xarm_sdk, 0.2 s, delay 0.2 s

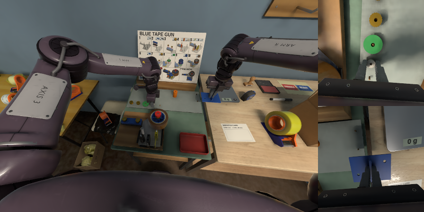R 583 -257 979, 0 0 -100, 0 -100 0, 5. L 562 91 888, 0 0 -100, 100 0 0, 21. Base. Head 6 53. Camera 132 6 1438, 60 6 -80, 10 -100 0
right.set_servo_cartesian([583.2, -256.6, 979.1, 180.0, -0.2, 0.1])
right.set_gripper_position(36)
left.set_servo_cartesian([561.8, 91.1, 887.7, -179.9, 0.0, 89.9])
left.set_gripper_position(160)
base.move(0.0, 0.0, 0.0)
head.move(5.7, 52.6)

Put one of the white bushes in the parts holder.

right.set_servo_cartesian([583.5, -256.6, 979.1, 180.0, -0.2, 0.0])
right.set_gripper_position(2)
left.set_servo_cartesian([562.0, 91.2, 888.0, -179.9, 0.0, 90.0])
left.set_gripper_position(276)
head.move(5.8, 52.6)
